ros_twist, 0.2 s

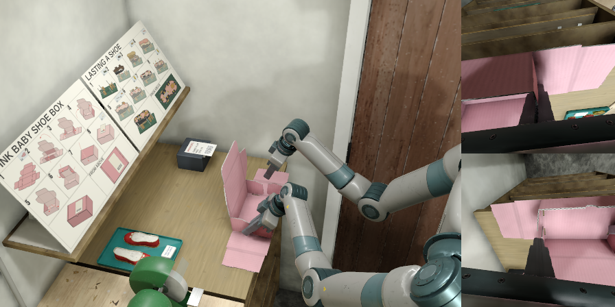R 736 -296 989, 40 -2 -92, -5 100 -5, 0. L 706 -93 900, 58 17 -80, -29 96 -1, 3. Base. Camera 103 865 2159, 44 -64 -63, -84 -54 -4

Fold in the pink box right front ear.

right_twist: {linear: {x: -0.002, y: 0.001, z: -0.002}, angular: {x: 0.03, y: -0.03, z: 0.02}}
right_gripper: {position: 0.000}
left_twist: {linear: {x: 0.000, y: 0.000, z: 0.000}, angular: {x: 0.00, y: 0.00, z: 0.00}}
left_gripper: {position: 0.000}
cmd_vel: {linear: {x: 0.000, y: 0.000}, angular: {z: 0.00}}
